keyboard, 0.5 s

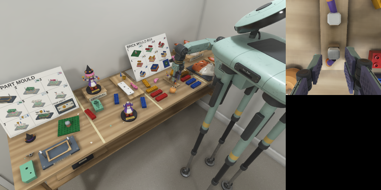R 254 776 1054, -2 100 4, 77 -1 64, 35. Base. Camera 840, 0 67 74, 100 1 0

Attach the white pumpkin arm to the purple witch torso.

> f5 w1 x23
